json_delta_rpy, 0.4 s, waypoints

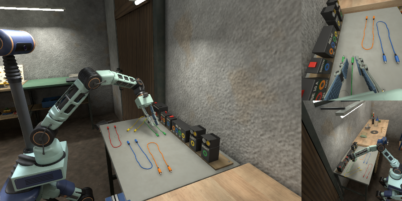R 626 -6 81, 19 -60 -78, -95 -31 0, 28. Base. Camera 250 -970 559, 33 89 -30, 93 -36 -3

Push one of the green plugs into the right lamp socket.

{"arm": {"position": {"x": 6.6, "y": 6.8, "z": -16.0}, "rotation": {"roll": -0.8, "pitch": -0.3, "yaw": -11.2}}, "base": {"forward": 0.0, "left": 0.2, "turn_left": 0.0}}
